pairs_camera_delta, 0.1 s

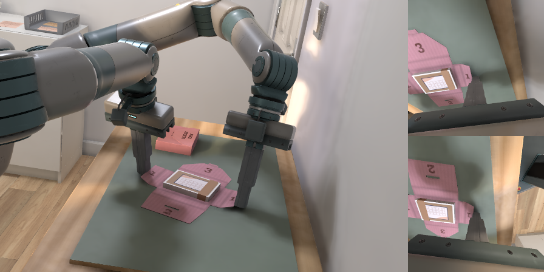R -127 65 1011, -2 77 64, -91 -28 30, 0. L 74 126 934, -24 97 8, 92 25 -31, 0. Base. Camera 486, 14 -91 -38

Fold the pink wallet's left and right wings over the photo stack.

R: position x=+8 y=+1 z=-7 rotation rx=+3.2 ry=-1.6 rz=-3.0 | L: position x=-7 y=-5 z=+3 rotation rx=-2.5 ry=-3.5 rz=+1.0 grip=+1 | base forward=+0 left=+0 turn_left=+0.0
